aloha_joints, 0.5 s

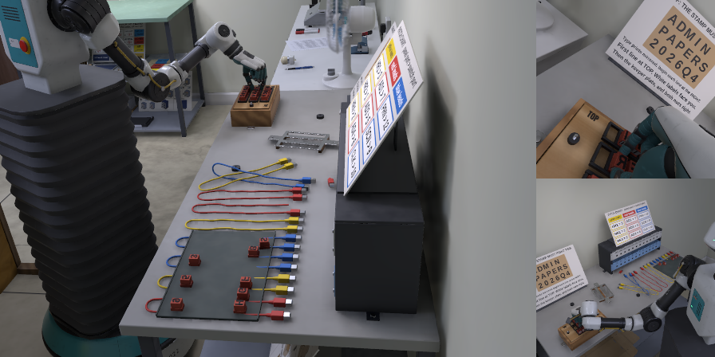R joints 31 -5 77 -39 -86 58, 565 -287 925, 3 -3 -100, 49 -87 4, 7, tips 15 31 124, 15 61 126, 6 45 63, -10 42 56, -22 41 51. Torso joints 403. Base. Camera -850 -1490 1570, 67 56 -48, 61 -79 -7
[0.536, -0.087, 1.339, -0.673, -1.498, 1.010, 0.08, 0.015, 0.031, 0.124, 0.015, 0.061, 0.126, 0.006, 0.045, 0.063, -0.010, 0.042, 0.056, -0.022, 0.041, 0.051, 0.403, 0.000, 0.000, 0.000]

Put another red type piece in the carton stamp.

[0.536, -0.087, 1.339, -0.673, -1.499, 1.010, 0.16, 0.015, 0.026, 0.124, 0.015, 0.065, 0.125, 0.006, 0.045, 0.063, -0.010, 0.042, 0.056, -0.021, 0.041, 0.051, 0.403, 0.000, 0.000, 0.000]
